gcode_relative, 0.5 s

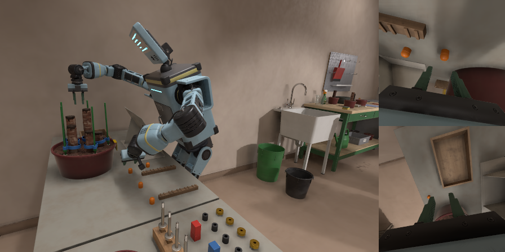R 552 -364 1071, 0 0 -100, -100 1 0, 34. L 358 151 824, 0 -71 -71, 100 -1 0, 46. Base. Camera 607 1177 1301, -49 -83 -25, -87 50 4

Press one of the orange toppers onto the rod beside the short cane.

T2 G91 G1 X-1.0 Y-0.6 Z-36.5
